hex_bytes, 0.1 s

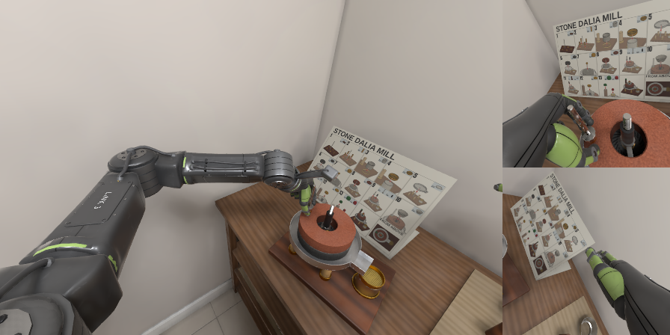R 475 295 216, 0 100 -1, 39 1 92, 30, tips 56 104 74, 27 144 96, 4 154 102, -18 145 97, -40 123 85. L 167 441 420, 29 95 -13, -40 -1 -92, 29, tips 16 -25 124, 24 -68 125, 7 -69 125, -10 -39 64, -21 -39 58. Base. Head 28 36. Camera 622, 0 58 81, 100 0 0

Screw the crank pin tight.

800800800800800800B128008008008008008008008008008008008008008008008088037FF8C48025CAB308008008008008008008008008008017F9810800800800800800800800800
